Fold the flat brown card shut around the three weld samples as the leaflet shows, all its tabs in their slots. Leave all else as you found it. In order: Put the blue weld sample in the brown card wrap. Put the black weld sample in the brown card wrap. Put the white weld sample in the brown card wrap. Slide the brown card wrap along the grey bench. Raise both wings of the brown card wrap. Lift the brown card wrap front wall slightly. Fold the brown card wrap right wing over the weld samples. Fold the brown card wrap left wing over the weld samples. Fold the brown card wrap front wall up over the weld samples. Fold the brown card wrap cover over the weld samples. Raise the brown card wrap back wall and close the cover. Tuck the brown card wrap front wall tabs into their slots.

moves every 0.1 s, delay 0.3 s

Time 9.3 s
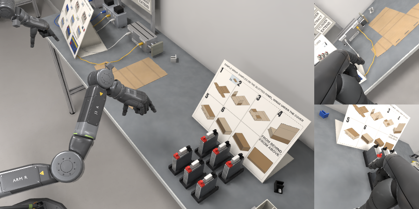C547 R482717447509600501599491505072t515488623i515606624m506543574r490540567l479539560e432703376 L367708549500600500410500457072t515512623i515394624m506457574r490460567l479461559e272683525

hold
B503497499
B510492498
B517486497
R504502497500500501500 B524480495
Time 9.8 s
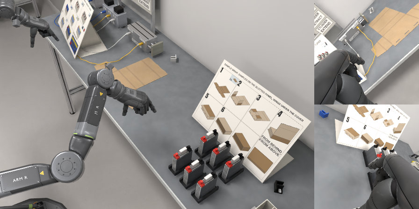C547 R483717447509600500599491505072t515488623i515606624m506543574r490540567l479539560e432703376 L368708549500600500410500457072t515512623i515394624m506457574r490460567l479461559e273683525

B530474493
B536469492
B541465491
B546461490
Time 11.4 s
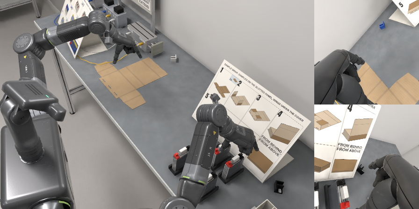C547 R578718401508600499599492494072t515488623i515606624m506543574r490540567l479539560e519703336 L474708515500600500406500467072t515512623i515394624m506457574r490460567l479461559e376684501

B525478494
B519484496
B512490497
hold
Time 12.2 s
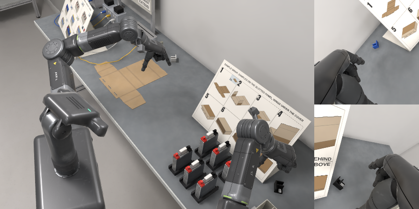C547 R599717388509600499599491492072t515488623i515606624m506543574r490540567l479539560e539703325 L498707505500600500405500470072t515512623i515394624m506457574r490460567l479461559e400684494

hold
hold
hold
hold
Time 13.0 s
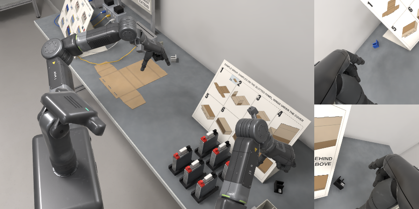C547 R598717389509600499599491492072t515488623i515606624m506543574r490540567l479539560e538703325 L498708505500600500405500470072t515512623i515394624m506457574r490460567l479461559e400684494

L500501527498498493500
R499499499 L501505535498498492500e504528505
L504509540498498492500e507532504
L508515542498498492500e515539506
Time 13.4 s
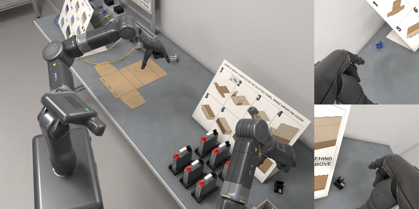C547 R598717388509600499599491492072t515488623i515606624m506543574r490540567l479539560e538703325 L498708510505600499405504469072t515512623i515394624m506457574r490460567l479461559e401687495

L514524541497499492500e524545505
L523529536498502493500e533545503
L531534528499504494500
L541534518500505496500
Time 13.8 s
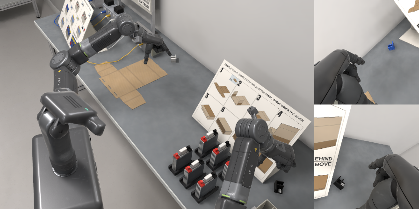C547 R598717389509600499599491492072t515488623i515606624m506543574r490540567l479539560e538703325 L502714529518598495407515466072t515512623i515394624m506457574r490460567l479461559e407705498

L549532507501507497500
L556527496503510499500
L559522488504511500500
L558514481506511500500
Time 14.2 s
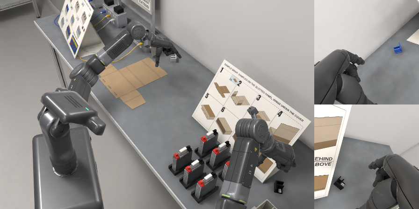C547 R598717389509600499599491492072t515488623i515606624m506543574r490540567l479539560e538703325 L518729538523597491406520472072t515512623i515394624m506457574r490460567l479461559e426720497

L553507478507511501500
L546501477507511501500
L537496479507509501500
L528496482506507501500
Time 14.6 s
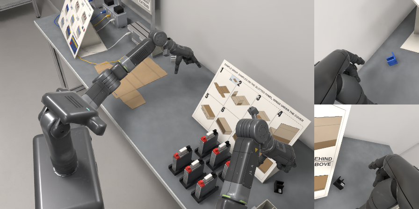C547 R599718389509600499599491492072t515488623i515606624m506543574r490540567l479539560e539703324 L542737532521598494403520489072t515512623i515394624m506457574r490460567l479461559e449722493

L517496488504504500500
L508497493502502500500
hold
hold
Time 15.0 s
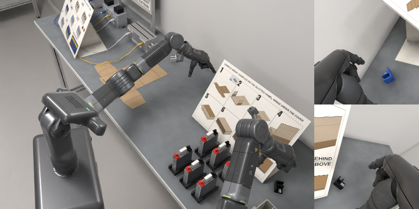C547 R599717388509600499599491492072t515488623i515606624m506543574r490540567l479539560e539703325 L554736526519598499402519501072t515512623i515394624m506457574r490460567l479461559e461718488

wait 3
L499497498
L498497497
hold
hold
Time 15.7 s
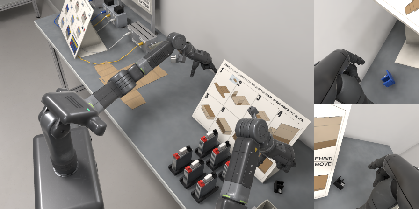C547 R598717389509600499599491492072t515488623i515606624m506543574r490540567l479539560e539703325 L555736525519598499402519502072t515512623i515394624m506457574r490460567l479461559e462718488

hold
R507509499501503504500t500504501i500496501 L506500495t500496501i500504501
R515520499502506509500t500510501i500491501 L513502492t500490501i500509501
R522529499502508512500t500511501i500488501 L516503491t500489501i500512501
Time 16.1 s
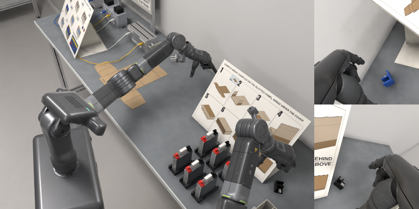C547 R598717389509600499599491492072t515488623i515606624m506543574r490540567l479539560e539703325 L555735525519598499402519502072t515512623i515394624m506457574r490460567l479461559e461718488

R524532499502509513500t500513500i500487500 L514502493t500487500i500513500
R521532499502508510500t500512500i500487500 L508500495501500499500t500488500i500513500
R517528499502506507500t500513500i500487500 Lt500487500i500513500
R510517498t500514500i500487500 Lt500486500i500512500
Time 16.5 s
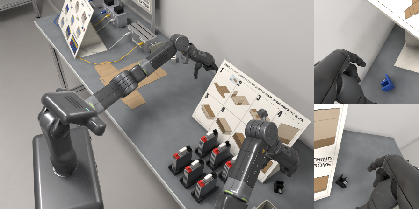C547 R605726389495600501598505483055t515498624i515594625m506543574r490540567l479539560e536702334 L560737523519598499402519502056t515502624i516406625m506457574r490460567l479461559e466717486

Rt500512500i500487500 L499498498t500493500i500506500r500500499
R500500498t500510500i500488500 Lt500501500i500501500
Rt500509500i500489500 Lt500499500i500502500
Rt500509500i500496500 Lt500497500
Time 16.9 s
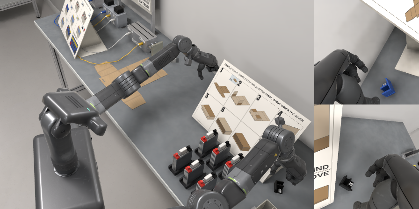C547 R611736389486599503596514477031t515515624i515577625m506543574r490540567l479539560e534700342 L561737523520598500402520502032t515486624i516422625m506457574r490460567l479461559e466718486

Rt500501500i500498500
R498498499500500500500t501507498i501491498m500500499r500500498l500500499 Lt500492499i500508499m500500499
Rt500502500i500498500m500501500r500500499l500499500 Lt501482497i502519497m500500497r500500497l500500498
Rt500505499i500496499 Lt499500500i500499500m500500501r500499500l500500501
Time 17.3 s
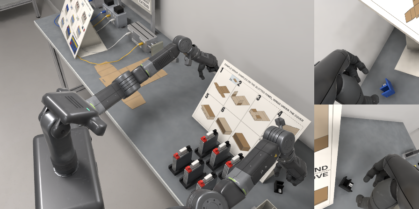C547 R611737389487599503596514477015t515524624i516567625m506543574r490540567l479539560e533700342 L562737522519598500402519502030t515485624i516424625m506457574r490460566l479461559e466718486

R498502498t501514497i501489497m500500498r500501498l500500498 L499501499t500506501m500500501l500500501
R497515498t500501500i499500500m500500501r500500501l500501500 L501514499
R496528499t500506499i500495499m500500499r500500499l500501499 L503527499500501500500
R497535499t499492502i499509502m500500502r500500502l500500501e501520493 L504534499t500501500
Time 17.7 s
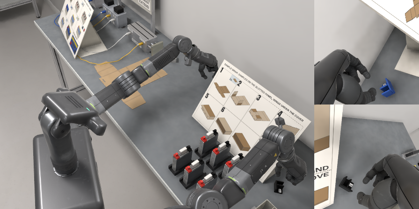C547 R611736389487599503596514477010t516529624i516563625m506544574r490540566l479539560e533700343 L561737522520598500402519502011t516472623i517436624m506457572r490460565l479461558e466718486

R497534499500499500500m500500501r500500501 L504533499
R497531498 L502530498
R498523499i499502501 L500523498
R499512498 L498512499500500500500
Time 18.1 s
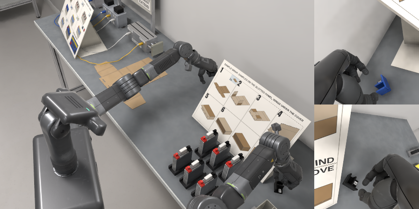C547 R610748389487599503596514477004t515533623i516561624m506544574r490540566l478539559e534708339 L563748523519598500402519503026t515482624i516425625m506457574r490459566l479461560e467722484

R498503499
L499498498
hold
R499499498
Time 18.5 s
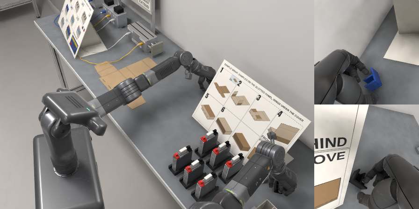C547 R610756390487599503596514477011t515529624i515565626m506544575r490540566l478539559e534712339 L563757523519598499402519503026t515482624i516425625m506457574r490459566l479461560e467725483

hold
hold
R498498497
hold
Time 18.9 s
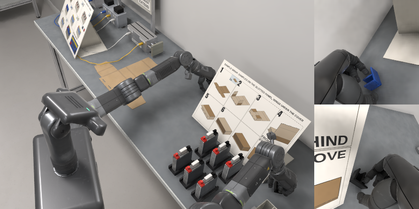C547 R610757389486599503596514477011t515528624i515565626m506544574r490540566l478539559e534712339 L563757522519598499402519503026t515482624i516425625m506457574r490459566l479461560e467725483

hold
hold
hold
Rt500505500i501494500 Lt500494500i500504500
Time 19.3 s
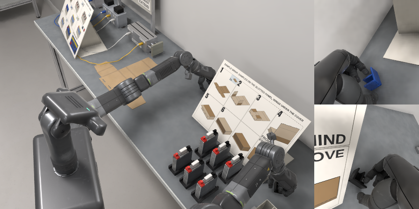C547 R610756389486599503596514477011t515528624i515565626m506544574r490540566l478539559e534712338 L563757522519598499402519503026t515482624i516425625m506457574r490459566l479461560e467725483

Lt500488500i500510500
Rt500505500i501493500 Lt500488500i500510500
Rt500504500i501494500 Lt500494500i500507500
Rt500504500i501494500 Lt500493498i500507498m500500499r500500499l500500499
Rt500504500i501493499 Lt499500500i499501500m500500501r500501500l501500500
Rt500504500i500495499 Lt500499500i500501500m500500501
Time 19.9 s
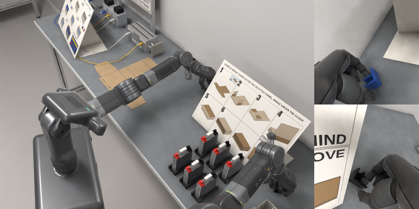C547 R610756389487599503596514477002t515534624i516558626m506544575r490540566l478539559e534712338 L563757522519598499402519503011t515471624i516434625m506457574r490459566l479461560e467725483

Rt500501499i500497499 Lt501486496i502513496m500500499r500500499l500500498
Rt501513495i502487495m500500498r500500498l501500499 Lt503474490i505525490m500500497r500500497l500500497
Rt503525489i505475488m500500497r500500497l501500497 Lt503472488i505527488
Rt504532484i506468482m500500497 Lt503474489i502525489m500500497r500500497l501499497
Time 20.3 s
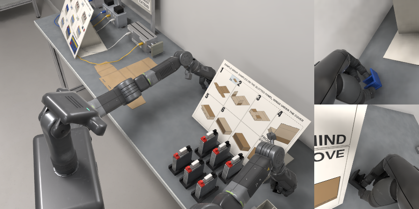C547 R610756389487599503596514477000t515536625i517553626m506544575r490540566l478539559e534712338 L563757522519598499402519503008t515469624i515436625m506457574r490460566l479461560e467725483

Rm500500497r500500497l501500497 Lt505474489i500526488m500500497r500500497
R498491499m500500497r500500497 L499492499t506475490i502525490m500500497l501499498
R498477499m500500497l501501498 L499481499t507477491i501523490m500500497r500500497l500500498
R496462499500499499500i506469482m500500497r500500497l500500498 L495469495500499500500t507478491i500522491m500500497l500500498
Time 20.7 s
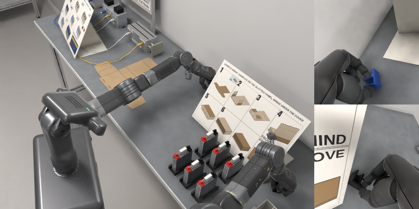C547 R610756389487599503596514477000t515538624i517551625m506544571r490540563l479539557e534712338 L563757522519598499402519503004t513466623i519438625m506457570r490460562l479460556e467725483

R490452499500497497500 L488463489500496500500t507480492i495520491m500500497r500499497l500500498e482498511
R482449499499494495500t507528486m500500497r500501497l500500498 L480467482500491500500t510478491i494522490m500500497l500499498e469506516
R475452498499491494500 L473477475500488500500t509478492i504519493
R469457498499488494500t509528486m500500497r500501498l500501498 L469485470500486500500t504482494i503515495m500499498r499499499
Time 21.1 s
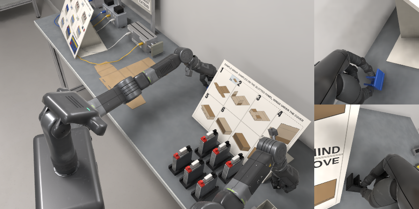C547 R609746389488599503597513478000t512540623i517551625m506544568r490540560l479540554e536707336 L563749522519598500402519502004t512466623i520439625m506457567r490460559l479460553e464723485

R463461498500485495500e506495472 L467487468499485500500t500484494i501514495l500499499
R462465497500484496500 L469488469499486500500t499485495i501513495m500499499
R467471497500486497500m500501499r500501499l500501499 L474490474499489500500t499486496m500499499r500499499
R476480498500490499500 L483492483500492500500
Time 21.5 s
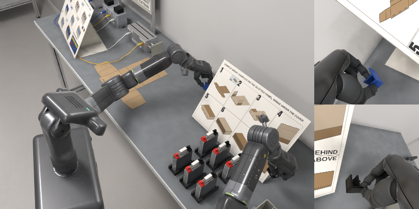C547 R599727389496600500600504492000t512540623i517551625m506544565r490541557l479540552e538706325 L552740512519598504403520485006t520468624i517438625m506456564r490459557l479459552e447728491

R488490499 L492496492t499484494i502515495r500498499
Rt510528486r499502499
hold
Lt500482494i503516494
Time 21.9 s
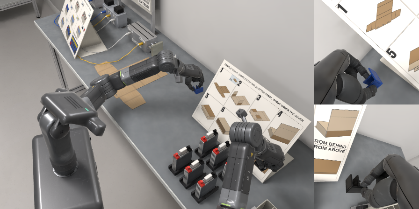C547 R587717389501600500600499509000t512540623i517551625m506545563r490542556l478541551e539704319 L543737503519598506406520471006t519468624i515438624m506455563r490458556l478458551e440728493

Li503518494
B499503500
B496510499
B491520497
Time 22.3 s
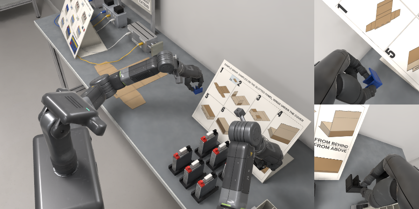C547 R587717389500600500600500509000t513540623i517551625m506545563r490543556l478541551e539704319 L543737503518598506406519471006t517467624i515438625m506455562r490457556l478458551e440728493

L497499502t500484494i503516494 B487529496
R495497503 Lt499485495i502515495 B484537496
Rt511528486 Li502514495 B482544495
B479550494
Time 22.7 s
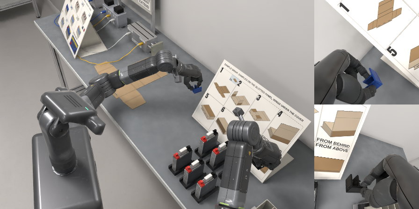C547 R584717391500600500600500509000t513540623i517551625m506545563r490543556l478541551e534704324 L540737506518598506406519471006t517468624i515438625m506455562r490457556l478458551e435728499

B477555493
B475558493
B474562493
B473564492
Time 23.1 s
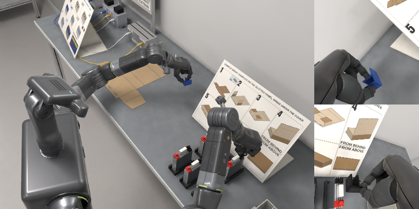C547 R570717405500600500600500507000t513540623i517551625m506545563r490543556l478541551e519704339 L528737521519598506406519473006t516468624i515438625m506455562r490457556l478458551e424728516

B473564492
B474562493
B475559493
B477555493
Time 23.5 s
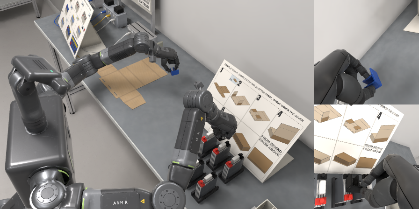C547 R553717424500600500600500505000t513540623i517551625m506545563r490543556l478541551e500704359 L513737540519598505405520475006t516468624i515438625m506455562r490457556l478458551e409728538

Rt512529486 B479549494
B482543495
B485535496
B488528497
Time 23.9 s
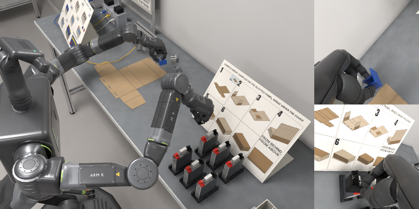C547 R537717442500600500600500503000t513540623i517551625m506545563r490543556l478541551e484704377 L500737559519598505405520477006t515468624i515438625m506455562r490457556l478458551e396728557

B492519498
B496510499
hold
hold
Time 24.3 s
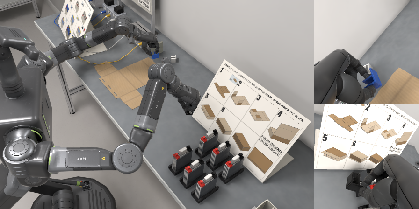C547 R528717452500600500600500502000t515540623i517552625m506545563r490543556l478541551e475704386 L492737570519598504405520478006t515468624i515438625m506455562r490457556l478458551e389728568

hold
hold
hold
Lt500486496
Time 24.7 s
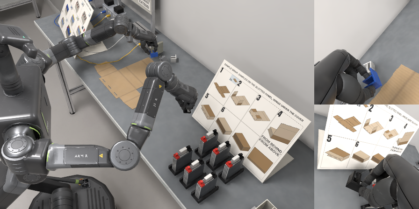C547 R528717452500600500600500502000t516540623i517552625m506545563r490543556l478541551e475704387 L492737570519598505404519478006t515468624i515438625m506455562r490457556l478458551e389728568

hold
hold
R492502503501495500500 L487500489500497501500
R484505510501489499500 L474502480499493502500
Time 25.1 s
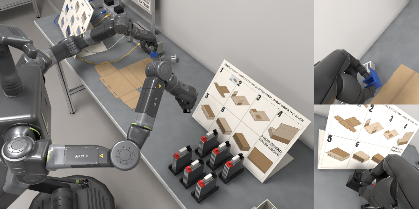C547 R527717453500600500600500502000t517539623i517552625m506545563r490543556l478541551e475704387 L491737571519598505404520478007t515468624i515438625m506455562r490457556l478458551e389728568

R476507515501484498500 L462504473498490503500
R473508517501482498500t507529485i507468481 L456505468498488504500t502486496i502513496
R472509518502480499500 L454506465498487504500
R472510518502480499500 L454507465498488504500
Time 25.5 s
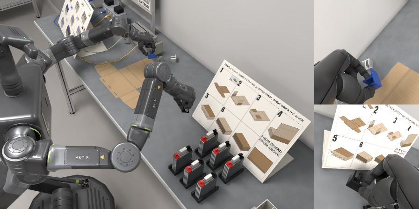C547 R523718456501600501599499512000t517539623i517552625m506545563r490543556l478541551e475707386 L485738566517598505406518472007t514468624i515438625m506455562r490457556l478458551e382728570

R473510518502480499500 L455510466498489504500i502513496
R472509519501481498500 L456513467498490504500
R472509519501481498500 L462521472498493503500
R472509519502480499500 L470528479499497502500t502488496i502512496
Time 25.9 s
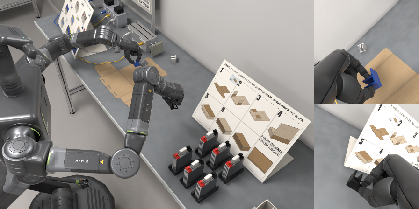C547 R512722464503600503592496539000t517539623i517551625m506545563r490543556l478541551e474713384 L466741552512599505411513456007t514468624i515438625m506455562r490457556l478458551e373726572

R473510518502480499500 L483529487
R473509518502481499500 L493525494
R472510518502480499500e498508502 L499515498t502487496
R473509518502481498500t506529486 Lt502486496i502513496
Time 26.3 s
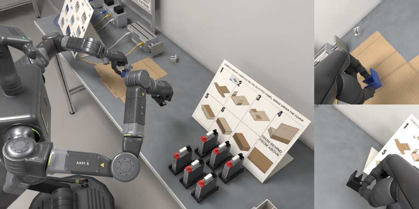C547 R501727472504600506578493563000t517539623i517551625m506545563r490543556l478541551e473718385 L452751542509600504415509448007t515468624i515438625m506455562r490457556l478458551e365726572

R477508515501484498500 Lt502484495i502515495
R482505511501487499500 L499498498
R490502505
hold
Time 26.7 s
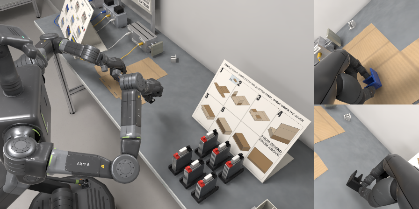C547 R490731480504600509558490581000t516539623i517552625m506545563r490543556l478541551e472722386 L452756541508600504415509448007t515468624i515438625m506455562r490457556l478458551e364726572

hold
hold
hold
hold
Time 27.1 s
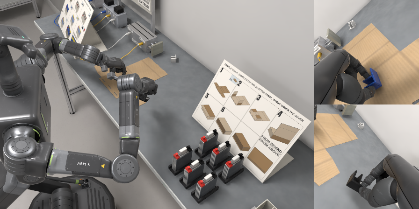C547 R486732482504599510551490586000t516539623i517551625m506545563r490543556l478541551e472723387 L452756541508600504415509448006t515468624i515438625m506455562r490457556l478458551e364726572

R500499499 L500499500
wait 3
Lt501492498i501507498
Lt500499500i500501500
Lt500501500i500499500
Lt500501500i500498500
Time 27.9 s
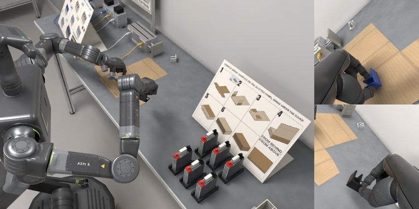C547 R487732483504599510551490585000t516539623i517551625m506545563r490543556l478541551e472723387 L452756541508600504415509448007t515468624i515438625m506455562r490457556l478458551e364726572

Lt500502500i500498500
Lt500503500i500498500
Rt505528486 Lt500508500i500493500m500501504r500502503l500501503
Lm500501506r500501503
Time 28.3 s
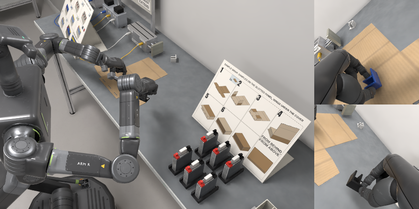C547 R487732483504599510551490585000t516539623i517551625m506545563r490543556l478541551e472723387 L452756541508600504415509448010t515470624i515435625m506455562r490457556l478458551e364726572

Lm500500506r500502506l501502506
Lm500500506l500501503
Li500499500m500500506l500500503
Lr500500502l500500502
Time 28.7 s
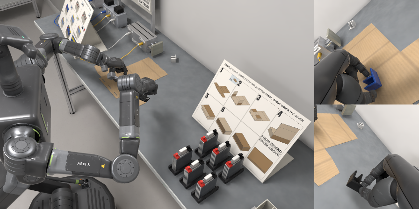C547 R487732483504599510551490585000t516539623i517551625m506545563r490543556l478541551e472723387 L452756541508600504415509448020t515477624i515429625m506456568r490458560l478459554e364726572

R497500503500497500500 L500494499r500500502
R492502510501493500500 L500484499m500500501r500500502
R487503517501488500500 L503472501500498500500r500500502l500500501
R482504523501484500500 L509463504500495499500
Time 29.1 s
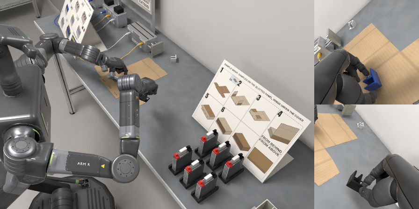C547 R486732483504599510550490586000t516539623i517551625m506545563r490543556l478541551e472723387 L452756541508600504415509448021t515478624i515428625m506456574r490459563l478460558e364726572

R480505526501482500500 L519465509500490498500
R479506527501482501500 L529477516499485498500r500501501l501501501
R480505527501482501500 L535489519499482497500
R480505527501482500500 L537493521500481497500
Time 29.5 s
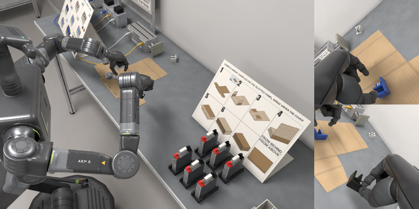C547 R480734492501599511531489594000t516539623i517551625m506545563r490543556l478541551e471724393 L456743544510599504419510442021t515478624i515428625m507456574r490459565l478460559e373728571

R479505527501482500500 L537493521500480497500
R479505527502482500500 L537492521500480496500
R479505528502482500500e495495526 L537492521500480496500e536498487
R479506527501482500500e497486524 L537493521500481496500e534495486
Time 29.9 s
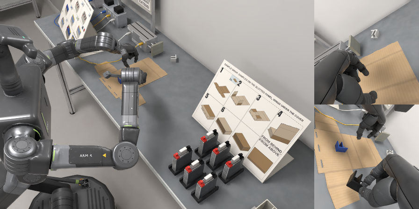C547 R471737504498599512506488599000t516539623i517551625m506545563r490543556l478541551e469725403 L471740553511599505437511423021t515478624i515428625m507456574r490460566l479461560e390732566

R478508529501483500500e497480524 L537493521500481496500e535493484
R476513532501484500500e495479527 L537493521501480496500
R478520529501488500500e494484525 L537493522501480496500
R482527523e494491518 L539494522500481496500
